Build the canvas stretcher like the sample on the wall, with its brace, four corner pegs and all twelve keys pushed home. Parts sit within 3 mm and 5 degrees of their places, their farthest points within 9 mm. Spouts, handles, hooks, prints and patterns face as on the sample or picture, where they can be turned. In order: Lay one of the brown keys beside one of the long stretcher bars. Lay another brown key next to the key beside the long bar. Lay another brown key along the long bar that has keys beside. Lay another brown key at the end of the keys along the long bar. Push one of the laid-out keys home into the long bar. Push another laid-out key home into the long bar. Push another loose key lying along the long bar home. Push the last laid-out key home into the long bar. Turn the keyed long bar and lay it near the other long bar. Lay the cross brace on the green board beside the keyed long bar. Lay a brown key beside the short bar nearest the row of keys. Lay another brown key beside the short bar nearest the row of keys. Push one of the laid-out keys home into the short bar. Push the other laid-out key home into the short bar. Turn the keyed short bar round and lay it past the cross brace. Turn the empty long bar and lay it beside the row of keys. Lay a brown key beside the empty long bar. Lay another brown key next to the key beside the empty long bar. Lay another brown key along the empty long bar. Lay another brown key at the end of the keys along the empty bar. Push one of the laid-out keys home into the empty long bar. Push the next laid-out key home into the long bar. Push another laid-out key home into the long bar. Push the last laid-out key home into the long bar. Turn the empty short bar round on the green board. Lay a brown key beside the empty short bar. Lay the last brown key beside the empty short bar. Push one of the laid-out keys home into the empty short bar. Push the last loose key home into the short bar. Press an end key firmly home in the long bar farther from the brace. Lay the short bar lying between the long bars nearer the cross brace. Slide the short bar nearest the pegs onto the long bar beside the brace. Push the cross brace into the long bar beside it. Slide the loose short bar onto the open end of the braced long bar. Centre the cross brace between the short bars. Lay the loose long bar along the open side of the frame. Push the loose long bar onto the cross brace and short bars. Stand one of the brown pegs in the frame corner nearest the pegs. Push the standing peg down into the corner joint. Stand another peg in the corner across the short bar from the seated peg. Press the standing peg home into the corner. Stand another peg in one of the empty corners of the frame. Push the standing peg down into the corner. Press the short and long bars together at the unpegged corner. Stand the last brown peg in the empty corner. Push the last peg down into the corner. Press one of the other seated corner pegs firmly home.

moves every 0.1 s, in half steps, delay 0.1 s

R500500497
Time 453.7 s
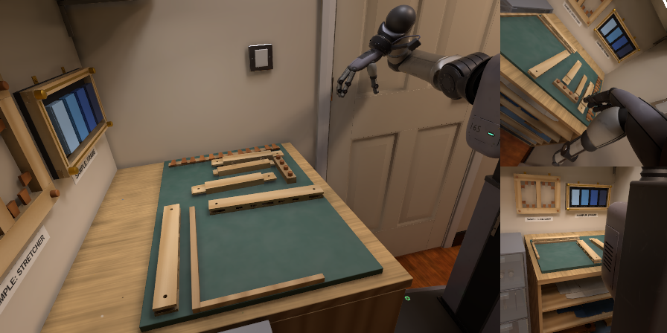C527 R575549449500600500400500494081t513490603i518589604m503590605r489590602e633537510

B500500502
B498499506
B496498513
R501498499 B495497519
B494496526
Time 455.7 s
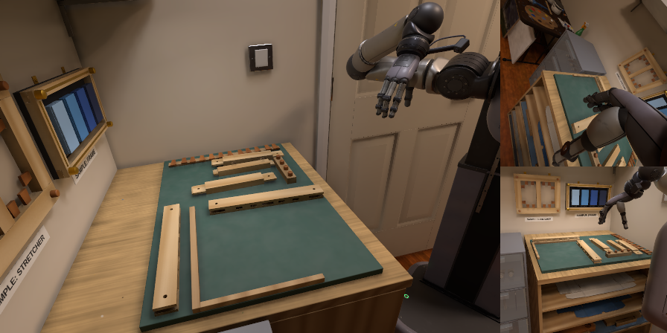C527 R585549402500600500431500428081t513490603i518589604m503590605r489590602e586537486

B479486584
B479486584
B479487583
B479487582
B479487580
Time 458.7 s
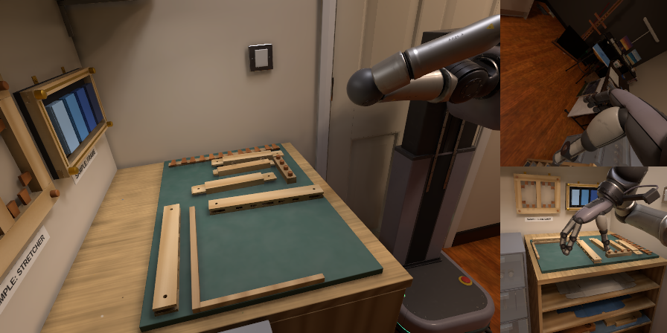C527 R637553373500600500517500401081t513490603i518589604m503590605r489590602e570540424

R503546500e500550500
R503530500
hold
hold
hold
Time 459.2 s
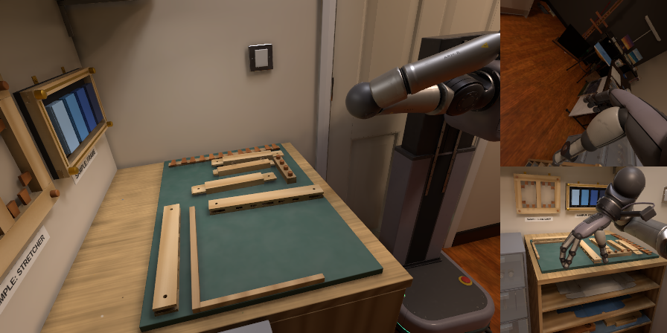C527 R637560373500600500517500402081t513490603i518589604m503590605r489590602e570548423

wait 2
R501502499501500501500
R503502497503500503500
R503502494505500506500
R503504492505500509500
R503506489507502510500
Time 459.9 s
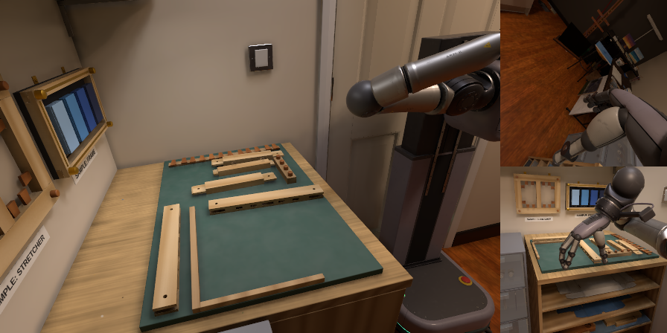C527 R637560372498600502517503402081t513490603i518589604m503590605r489590602e570546423

R504508486509502513500
R502510482511502515500
R502512479512502519500
R501514477513504520500
R500514476514506525500
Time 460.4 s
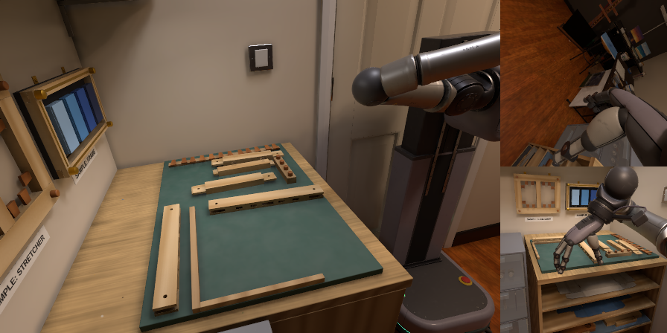C527 R636563369487599510515512402081t513490603i518589604m503590605r489590602e573537419

R500516473514506528500e532430473
R499516472514508530500e540424472
R496518469514508533500e547422471
R493518466514510536500e555422469
R489518461512512537500e565422468
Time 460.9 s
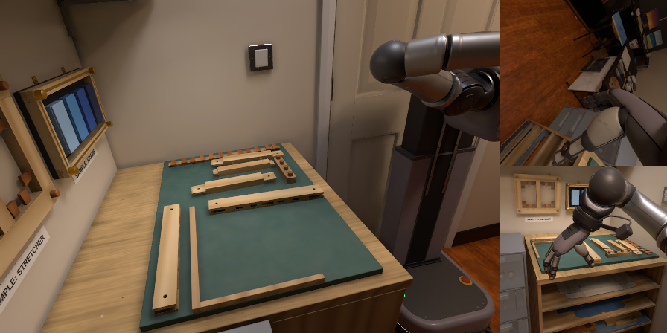C527 R635566363467592521506524403081t513490603i518589604m503590605r489590602e581521413

R486516461511514542500e574422465
R484512458509514543500e584424465
R482508457506514546500e595426465
R480504454505514550500e607432466
R474498453502516552500e616438468
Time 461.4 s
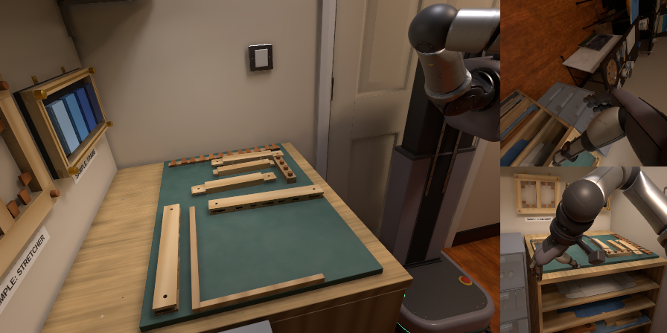C527 R630568355444576532487530405081t513490603i518589604m503590605r489590602e599506406

R464494454500522557500e625446468
R438492461503534562500e631458466
R399490484509552570500e623476467
R362488517518570567500e601494465
R340488558528584561500e570510467
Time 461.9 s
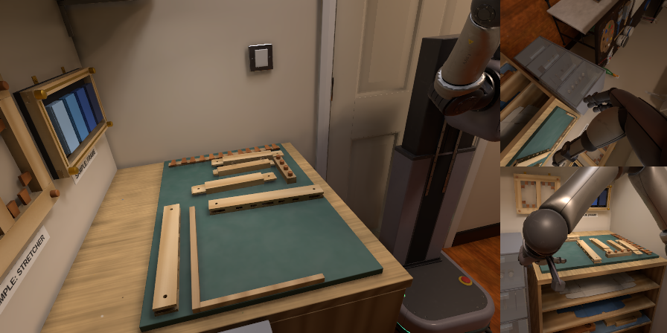C527 R617567349428549549456523413081t513490603i518589604m503590605r489590602e619498400

R337492597537592550500e539520465
R348502627548596535500e519530461
R369510648558600520500e508536458
R396514662562602503500e502544455
R419516670560604489500e497550455
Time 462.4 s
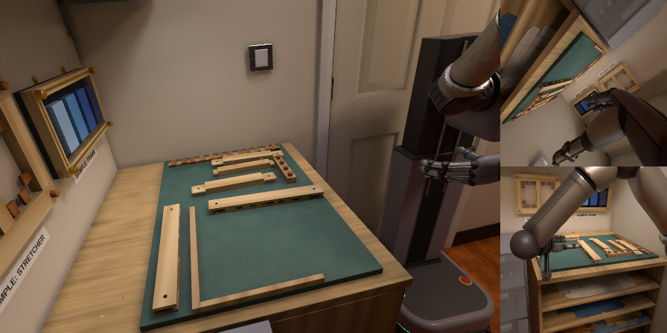C527 R586566375474504597406524474081t513490603i518589604m503590605r489590602e628504391

R442516674552606477500e489554456
R460514674540606469500e484560455
R476510670527608467500e475564458
R489508669514608471500e466568463
R499508666501606477500e456574467
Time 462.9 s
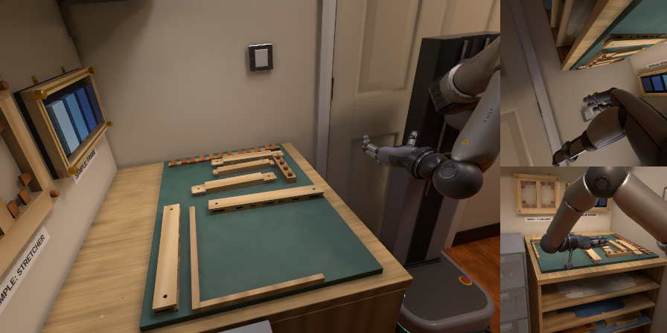C527 R579567406537476590418537544081t513490603i518589604m503590605r489590602e627513384

R507504663488604487500e450576472
R515498657479598498500e443578479
R518490645471586513500e441578486
R518484630469574528500e442576493
R513478615467558544500e445570499
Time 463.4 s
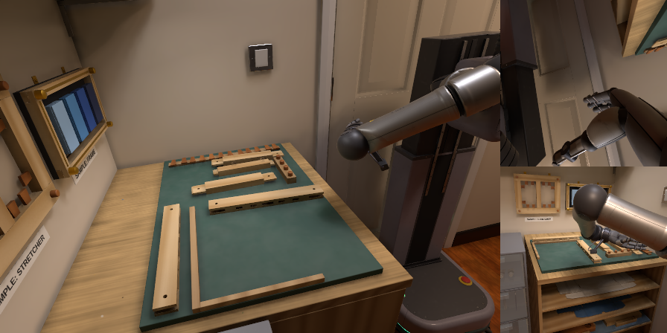C527 R583568438588483544469549581081t513490603i518589604m503590605r489590602e614531378

R499476600464542559500e449564503
R482478584465522572500e457552506
R460484566469504582500e463544509
R438488545474492585500e474528507
R422488527477484585500e480518507
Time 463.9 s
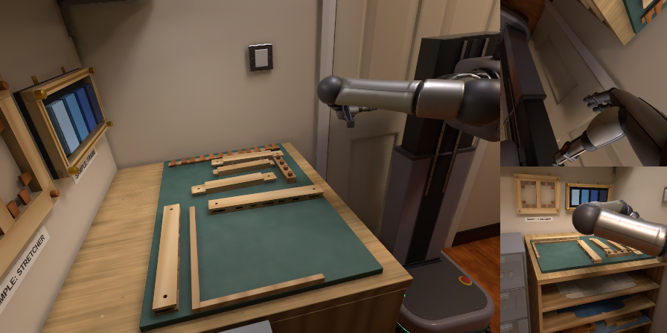C527 R578566454590536526458552575081t513490603i518589604m503590605r489590602e606541379

R409488512480478583500e488506505
R404484501483476577500e493502504
R401480492485478573500e497496503
R405476484485480570500e497496503
R410470481485482564500e497494503
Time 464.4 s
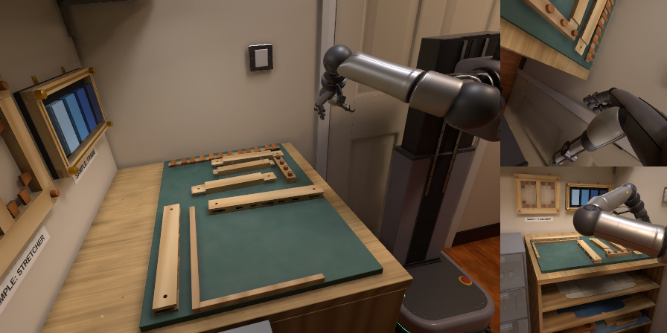C527 R557565454554579530425528560081t513490603i518589604m503590605r489590602e604542380

R419466479486484559500e503490500
R427464479487486552500e503490500
R436464480489488548500e501492501
R446464482491490541500e500498500
R456468484491492535500
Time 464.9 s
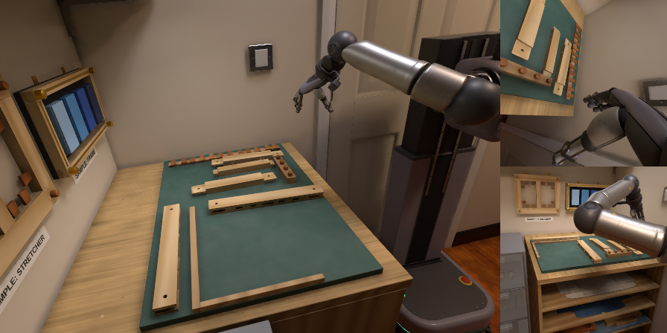C527 R541558450519595526414503551081t513490603i518589604m503590605r489590602e604540380

R465472486493494528500
R474476489495494521500
R482482492496496517500
hold
hold
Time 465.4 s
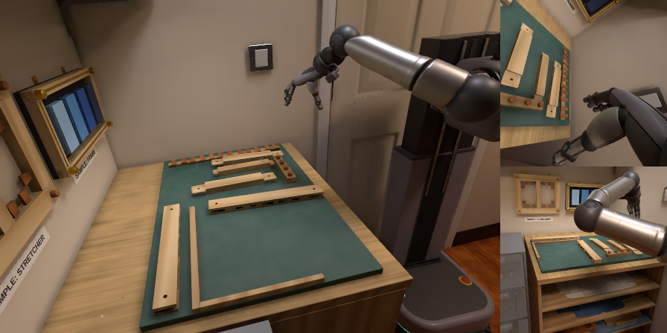C527 R535554448503597523413492548081t513490603i518589604m503590605r489590602e605539380

hold
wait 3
R503496500
R504496499
hold
hold
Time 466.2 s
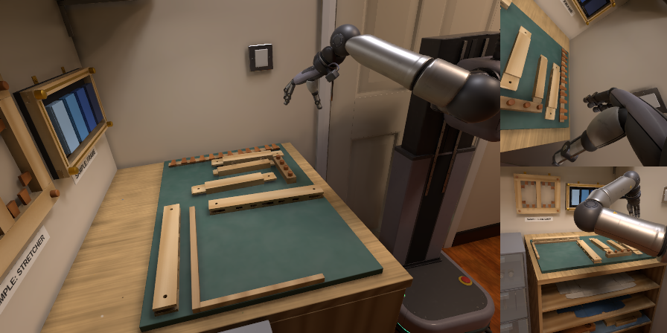C527 R535554448502597522413491548081t513490603i518589604m503590605r489590602e605539380

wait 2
Ri499500500m500496500r500499500
Ri498500500m500476497r500485501
Ri496500500m501455480r500459492
Ri496500500m501456466r502448467
Rm501474463r502463457
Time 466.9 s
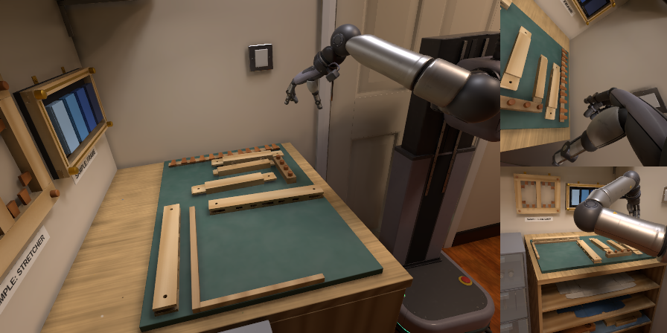C527 R535554448503597522413491548069t513490603i515589604m504553594r489559599e605539380

Rm500491477r502485467
Rm501498490
Rm501499496r500499494
R503500503t500503501i500497501r500501495
R496512514497494500500t500509500i500490497e490496507
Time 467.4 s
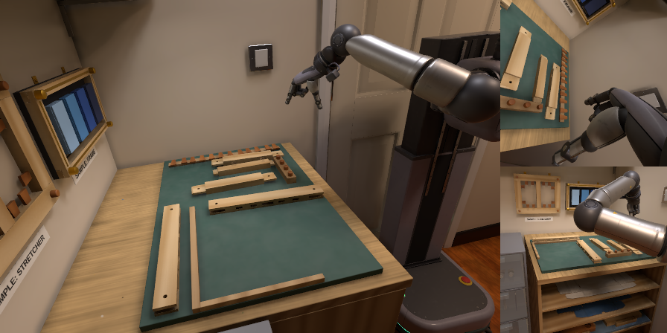C527 R535554448503597522413491548060t513490603i513588604m505537563r491533558e605539380

R488528532496484498500t500511496i500488493e478484517
R477550556492472497500t500512492i500488488e460468533
R468568575489464497500t500512487i500490489e441456554
R463582587486458496500t500512490i500490493e423456573
R460588593485456498500t501511494i501490497e412464590
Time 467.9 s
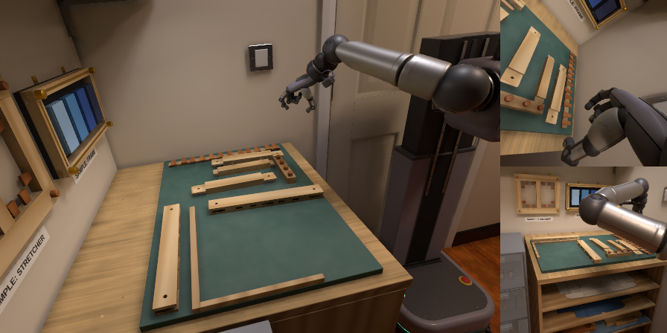C527 R531562456501598518406495534032t513508595i513568593m506537562r492534555e600535385

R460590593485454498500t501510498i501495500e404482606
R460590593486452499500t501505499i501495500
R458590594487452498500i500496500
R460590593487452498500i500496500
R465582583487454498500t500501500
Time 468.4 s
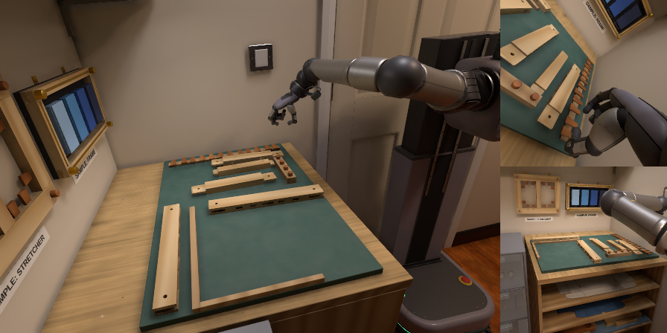C527 R521582477500600506400500499017t514518590i514558592m506537562r492534555e577534411

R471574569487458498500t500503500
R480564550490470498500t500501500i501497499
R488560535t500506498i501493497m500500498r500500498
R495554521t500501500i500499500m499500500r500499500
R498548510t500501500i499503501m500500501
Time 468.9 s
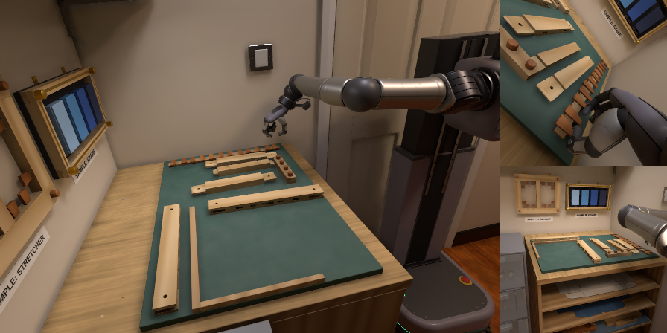C527 R516596487501600500402501480010t514523590i515553590m505537561r492534554e569546428

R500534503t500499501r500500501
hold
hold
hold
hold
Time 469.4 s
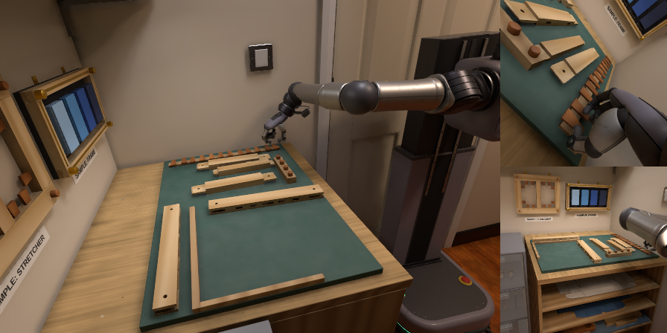C527 R516601488500600500402500480013t514522591i514557592m506537563r492534555e569547429

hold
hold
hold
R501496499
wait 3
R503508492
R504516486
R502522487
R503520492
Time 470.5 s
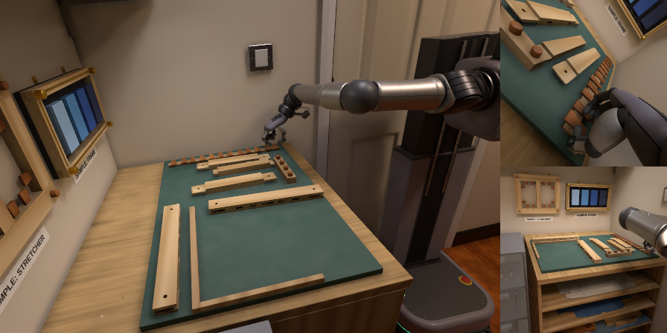C527 R516603487500600500402500480013t514522591i514557592m506537563r492534555e569547428

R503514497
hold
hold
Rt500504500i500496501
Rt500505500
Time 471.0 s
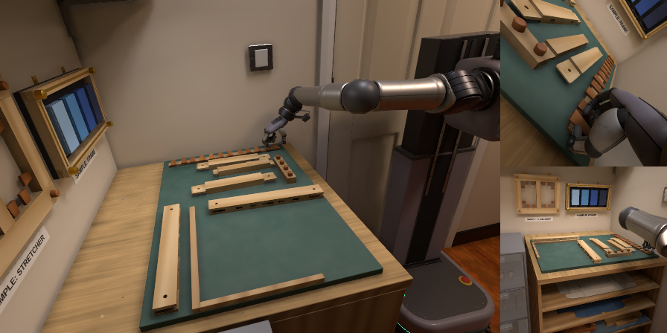C527 R516604486500600500402500480012t514522591i514556591m506537563r492534555e569547428

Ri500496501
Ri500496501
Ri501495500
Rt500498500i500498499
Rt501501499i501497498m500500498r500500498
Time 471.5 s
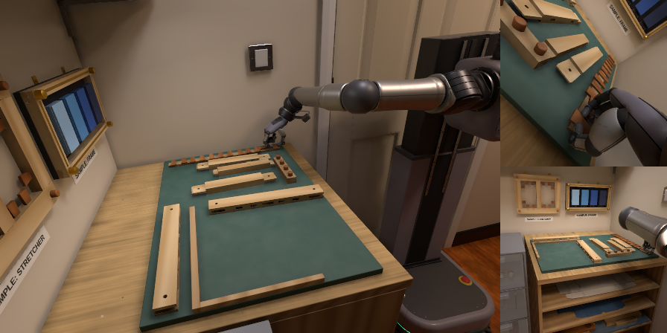C527 R516604486500600500402500480006t514525591i515551592m506537563r492534555e569547429

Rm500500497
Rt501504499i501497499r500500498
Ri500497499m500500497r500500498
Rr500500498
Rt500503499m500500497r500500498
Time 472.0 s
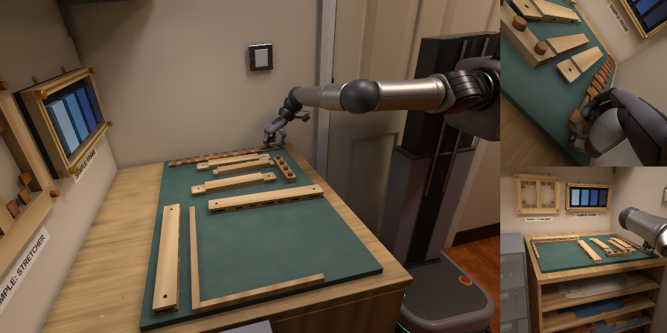C527 R516605486500600500402500480006t514525590i515551591m506537558r492534552e569547429

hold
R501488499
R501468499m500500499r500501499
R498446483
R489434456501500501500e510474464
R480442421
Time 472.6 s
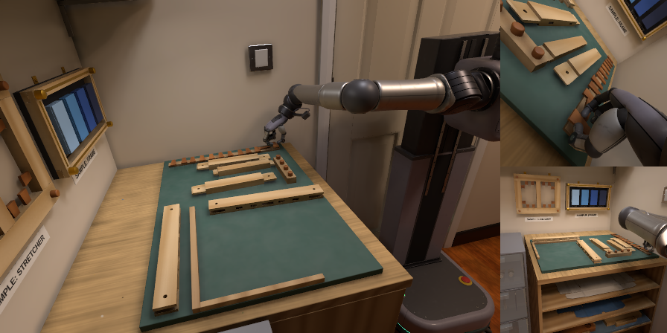C527 R515600485500600500402500480006t514525590i515551591m506537556r492535550e570545426

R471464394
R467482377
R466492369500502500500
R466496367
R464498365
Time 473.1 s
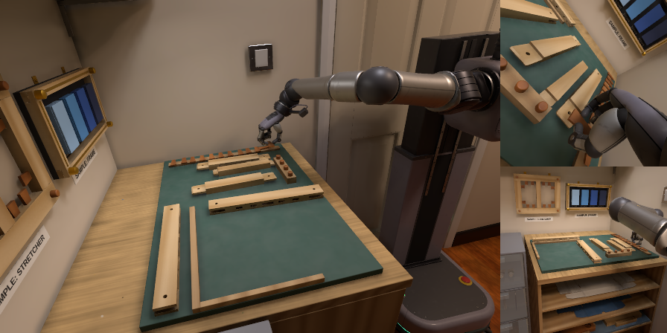C527 R509594464500600500402500480006t514525590i515551591m506537556r492535550e576535412

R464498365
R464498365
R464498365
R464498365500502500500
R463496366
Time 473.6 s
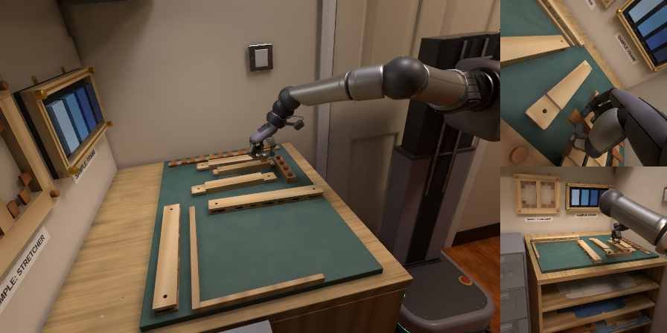C527 R502594439500600500402500481006t514525590i515551591m506537556r492535550e582532404

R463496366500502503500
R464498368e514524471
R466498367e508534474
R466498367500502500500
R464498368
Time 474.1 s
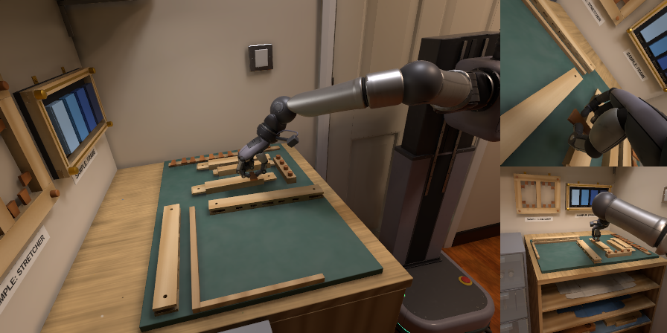C527 R493594410500600501402500482006t514525590i515551591m506537556r492535550e586536396

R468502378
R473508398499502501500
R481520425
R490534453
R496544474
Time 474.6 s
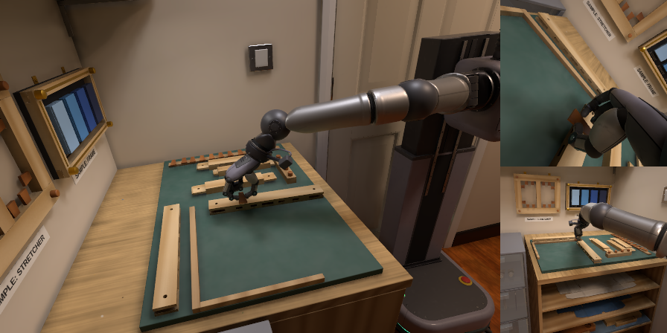C527 R487596388500600501401500483006t514525590i515551591m506537556r492535550e584544397

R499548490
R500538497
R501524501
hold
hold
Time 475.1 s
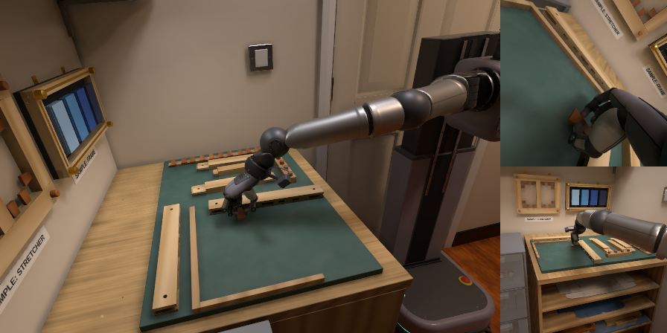C527 R486604386500600500401500483006t514525590i515551591m506537556r492535550e583548397

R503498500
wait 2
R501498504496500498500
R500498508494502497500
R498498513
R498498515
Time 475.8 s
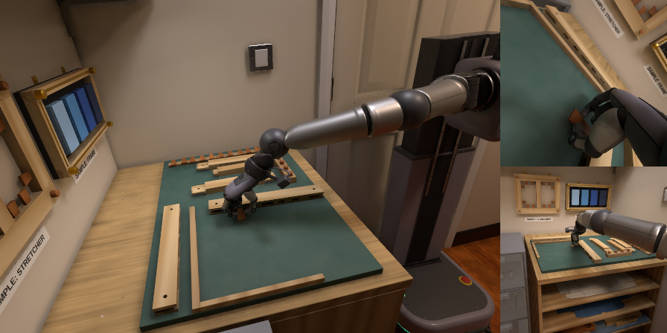C527 R486604386501600498401500484006t514525590i515551591m506537556r492535550e582547398

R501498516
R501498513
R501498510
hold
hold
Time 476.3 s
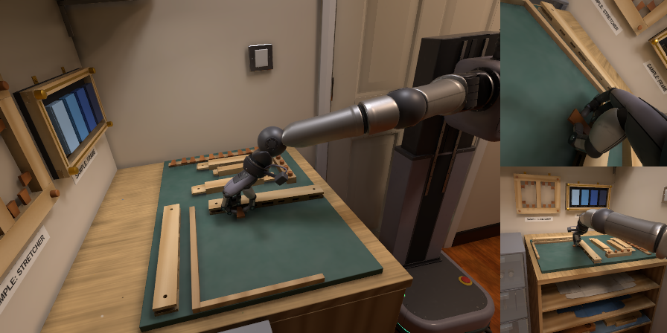C527 R486604389501600498401501484006t514525591i515551591m506537556r492535550e581547399

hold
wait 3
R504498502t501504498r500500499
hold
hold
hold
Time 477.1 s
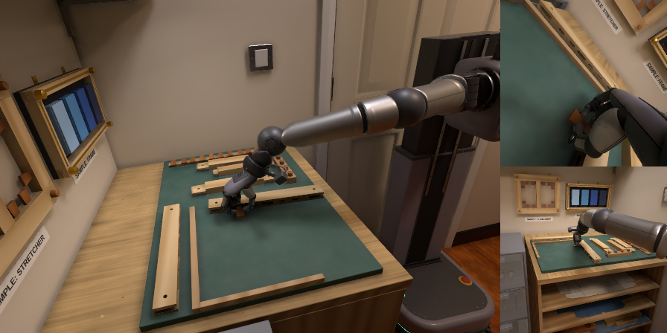C527 R486604389501600498401501484006t515526590i515551592m506537556r492535549e581547399

Rt500503499i500497499
Rt500501500i500499500
Rt500499500i500501500
Rt500497500i500502500
Rt500496500i500504500
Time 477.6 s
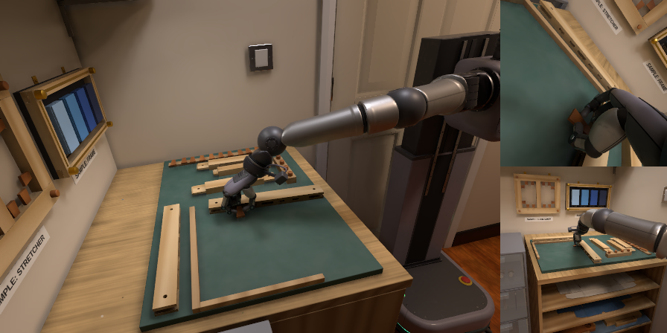C527 R486604389501600498401501484006t515525590i515551592m506537556r492535549e581547399

Rt499495500i499507500m500500503r500499503
Rm500500504r500499504
Rm500500505r500499505
R503496503
R503488503m500500502r500500502e500502500
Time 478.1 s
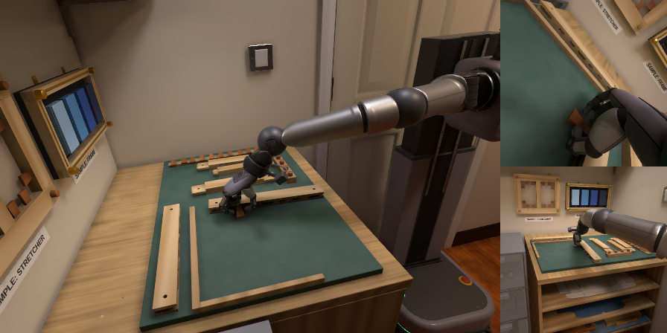C527 R486604389501600498401501484015t514520590i514558592m506537560r492534554e582547399

R504478502e500500497
R503458503
R505444512m500500501
R515446549
R524458589t500501500i500499499
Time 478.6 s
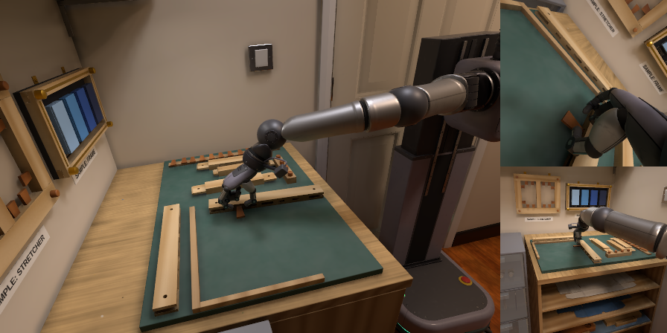C527 R486598390501600498401501484015t514520590i514559592m506536562r492534555e583543398

R531474620500498500500t500502500i500497499m500500499e510450505
R536486638i500499500m499500500e502460511
R537494642501498501500t500502500i500498500m500500499
R538498644501498501500t500501500i500500501m500500501
R538498644
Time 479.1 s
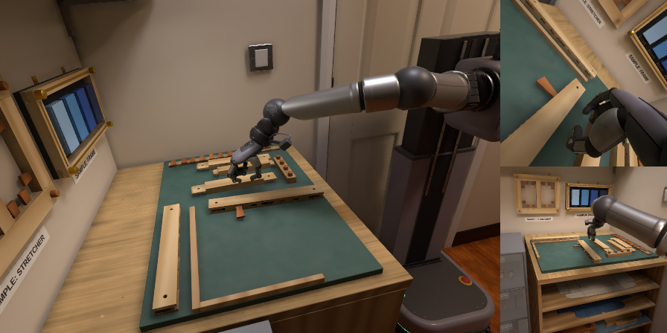C527 R491594412501600498401500483012t514522590i514557591m505536562r492534555e584536399

R537498645503498500500i500501500
R537500645t500499500e472504541
R538500644503498500500
R538500644
R538498644501496501500
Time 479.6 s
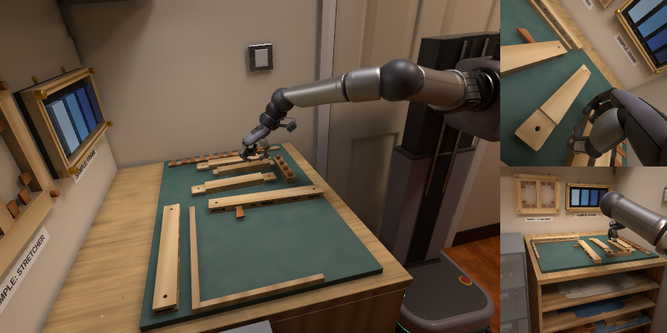C527 R499594444500600499402500482013t514522590i514557592m505536563r492534555e578534409

R538498644
R537498642
R536498638
R533500629503498500500
R530510605
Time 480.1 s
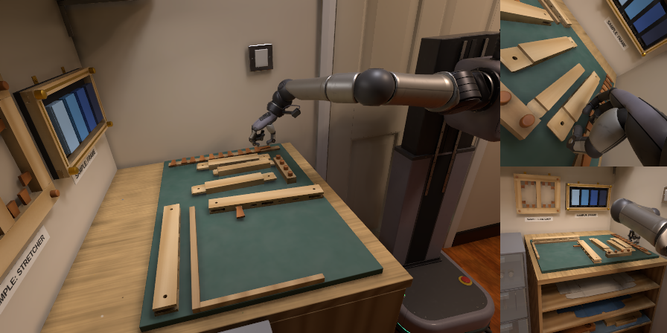C527 R506594473500600499402500480013t514522590i514557592m505536563r492534555e571543423

R522522578
R516534548
R509538525
R505530509
hold
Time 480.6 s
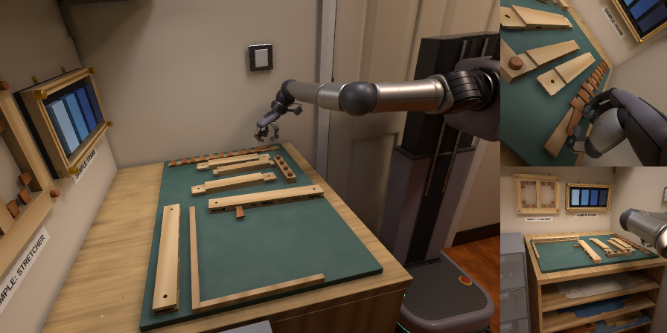C527 R509599487500600500402500480013t514522590i514557592m505536563r492534555e568549431

hold
hold
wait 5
R502498496
hold
hold
